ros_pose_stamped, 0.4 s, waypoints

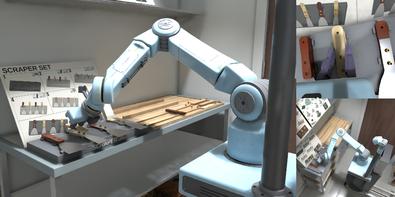R 592 238 64, 70 0 -71, 0 -100 0, 23. Base. Camera -248 843 363, 64 -74 -20, -76 -65 0
pose: {position: {x: 0.5920, y: 0.2377, z: 0.0640}, orientation: {x: -0.925, y: 0.000, z: -0.381, w: 0.001}}
gripper: {position: 0.0233}
base: {forward: 0.0000, left: 0.0000, turn_left: 0.000}

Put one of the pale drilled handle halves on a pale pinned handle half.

pose: {position: {x: 0.5913, y: 0.2377, z: 0.0584}, orientation: {x: -0.925, y: 0.000, z: -0.380, w: 0.001}}
gripper: {position: 0.0000}
